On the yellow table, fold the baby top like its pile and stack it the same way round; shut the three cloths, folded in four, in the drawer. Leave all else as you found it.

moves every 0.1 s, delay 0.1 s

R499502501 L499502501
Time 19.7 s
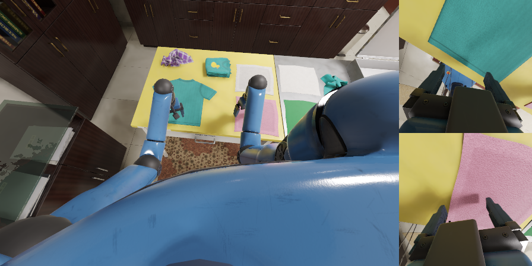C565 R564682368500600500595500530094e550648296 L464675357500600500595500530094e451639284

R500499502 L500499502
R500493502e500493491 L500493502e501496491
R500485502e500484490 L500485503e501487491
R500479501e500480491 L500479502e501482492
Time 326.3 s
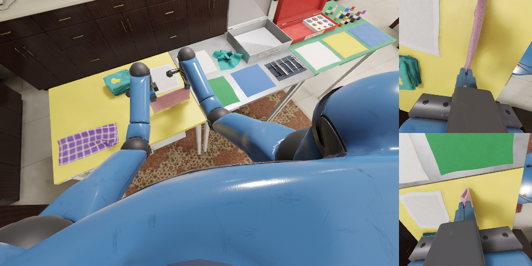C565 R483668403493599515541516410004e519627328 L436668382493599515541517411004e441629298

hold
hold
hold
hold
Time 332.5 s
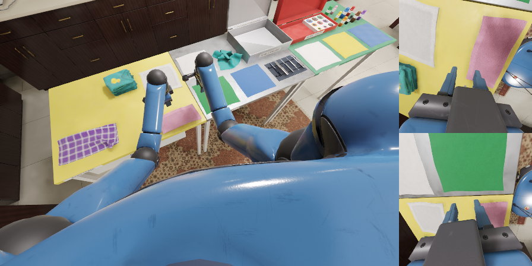C565 R502668404496597525545524414040e529636319 L455667380496597525545525414040e449635291

R498501514 L499502512
hold
L500501502
hold
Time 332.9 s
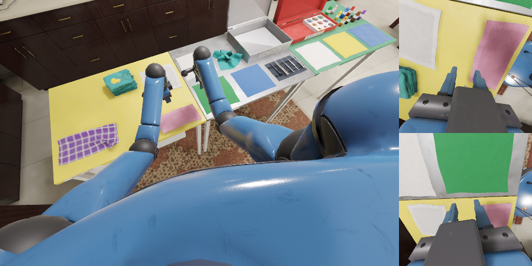C565 R502667408497597522546521414040e527631326 L455667384498597523546521414040e448630297

hold
hold
hold
hold
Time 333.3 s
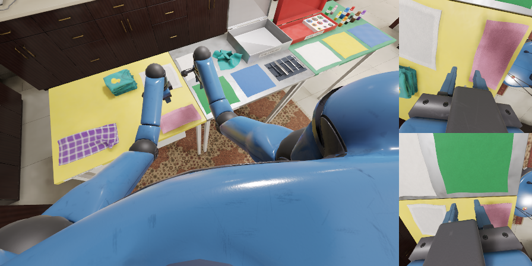C565 R502667408497597522546521414040e527631326 L455667384497597523546522414040e448630297

L500502503
L501502504
hold
L500503503
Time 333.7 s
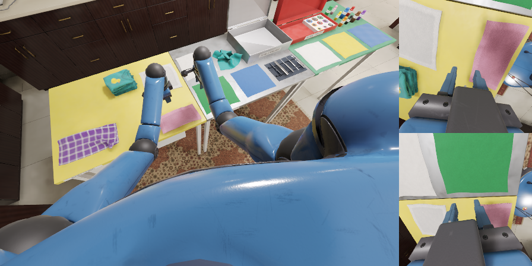C565 R502667408497597522546521414040e527631326 L455667384497597523546522414040e448630297

hold
hold
B501500500
B504502500
B508505499
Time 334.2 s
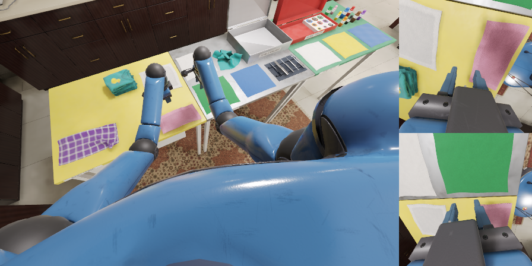C565 R502667408497597522546521414040e527631326 L455667384497597523546522414040e448630297

B512507499
B516509498
B520511498
B523514498
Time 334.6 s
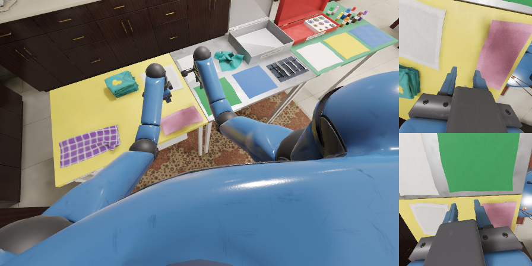C565 R502667409497597523546521414040e527631326 L455667385497597523546522414040e448630298

B526515498
B528516497
B531518497
B532519497
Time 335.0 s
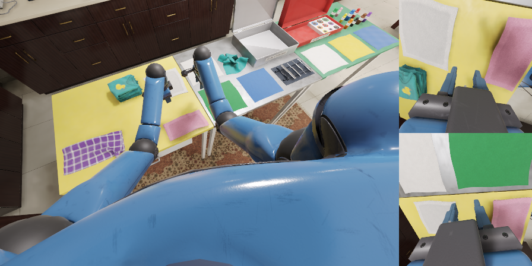C565 R502667409497597523546521414040e527631326 L455667384497597523546522414040e448630298

B534520497
B535520497
B538520497
B537520497
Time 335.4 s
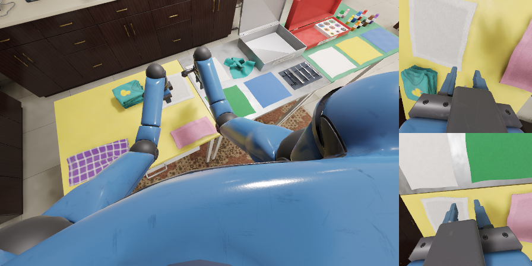C566 R503668405497598522546521414040e529632320 L456668381498597522546521414040e450631291

B534520497
B531519497
B529518497
B528517497
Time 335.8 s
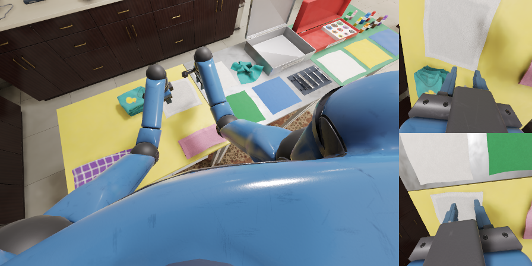C566 R504667403497597523546521414040e530634318 L457667379497597523546522414040e451632289

B527515497
B524513498
B521512499
B518510499
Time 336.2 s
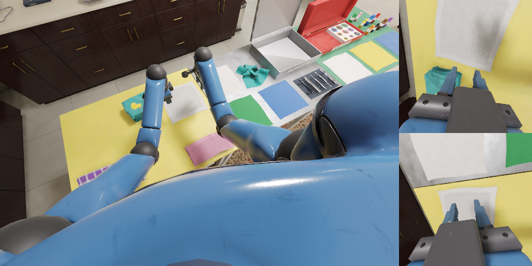C566 R504668403497598522546521414040e531633316 L457668379498597523546521414040e451632288

B514508498
B509506499
B505504500
hold
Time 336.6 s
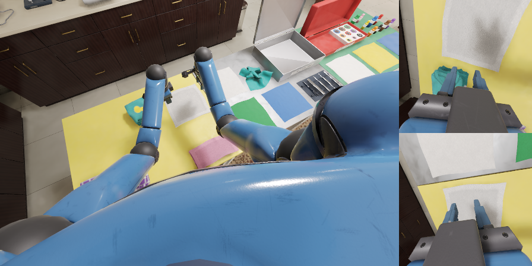C566 R504668403497597522546521414040e530633317 L457668379498597523546521414040e451632289

hold
hold
hold
hold
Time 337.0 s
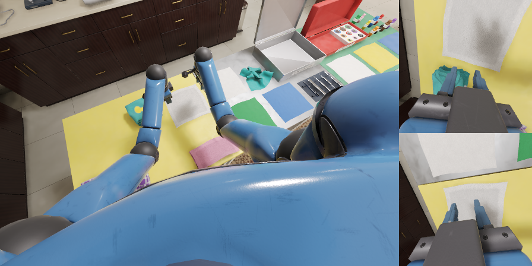C566 R504668403497597522546521414040e530633318 L457668379497597523546522414040e450632289

hold
R500502500 L500502500
R500507500e500506501 L500507500e500506501
R500515500e500514501 L500515499e500514501
